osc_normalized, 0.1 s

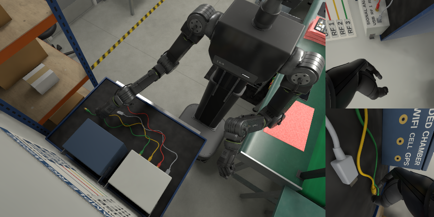R 534 -475 19, 10 -74 -66, 99 13 0, 13, tips 13 22 105, 13 57 106, 5 37 63, -8 34 56, -18 33 50. L 466 208 135, 35 74 -57, -91 42 0, 13, tips 13 -21 104, 12 -57 106, 5 -36 62, -8 -33 56, -18 -33 49. Base. Camera 714 20 958, -37 -23 -90, -57 82 3

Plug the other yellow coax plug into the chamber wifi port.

[0.001, 0.001, -0.010, 0.000, 0.000, 0.000, 0.69, 0.000, 0.000, 0.000, 0.000, 0.000, 0.000, 0.000, 0.000, 0.000, 0.000, 0.000, 0.000, 0.000, 0.000, 0.000, 0.000, 0.000, 0.000, 0.000, 0.000, 0.000, 0.69, 0.000, 0.000, 0.000, 0.000, 0.000, 0.000, 0.000, 0.000, 0.000, 0.000, 0.000, 0.000, 0.000, 0.000, 0.000, 0.000, 0.000, 0.000]
